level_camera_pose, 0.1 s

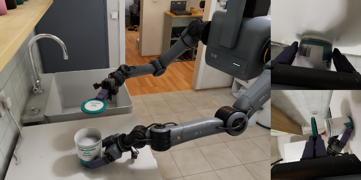R -149 498 802, -31 1 -95, 0 100 1, 9. L -148 648 618, -83 55 7, -9 0 -100, 94. Base. Camera 1525, 1 49 87, 100 -2 0
R463624451469501405500600501009 L463662405417555507491500400094 B500500500

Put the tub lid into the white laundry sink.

R464625463464502407501600502000 L468659404417555507491500400094
